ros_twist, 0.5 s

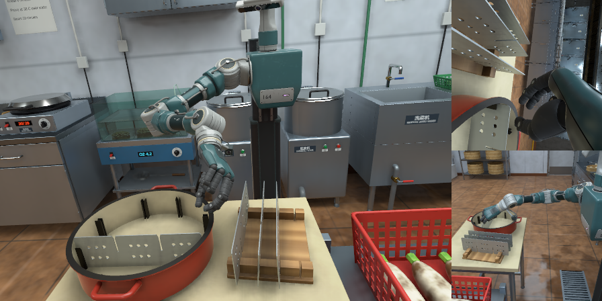R 664 -264 143, 51 -51 -70, 72 70 2, 19, tips 15 30 125, 23 64 125, 6 64 125, -10 40 66, -21 39 60. Camera 1218 -209 495, -93 0 -37, 4 100 -8

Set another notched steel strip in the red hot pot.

twist: {linear: {x: -0.028, y: 0.138, z: 0.005}, angular: {x: -0.02, y: 0.00, z: 0.69}}
gripper: {position: 0.019}
thumb: {thumb_x: 0.000, thumb_y: 0.000, thumb_z: 0.000}
index: {index_x: 0.000, index_y: 0.000, index_z: 0.000}
middle: {middle_x: 0.000, middle_y: 0.000, middle_z: 0.000}
ring: {ring_x: 0.000, ring_y: 0.000, ring_z: 0.000}
little: {little_x: 0.000, little_y: 0.000, little_z: 0.000}
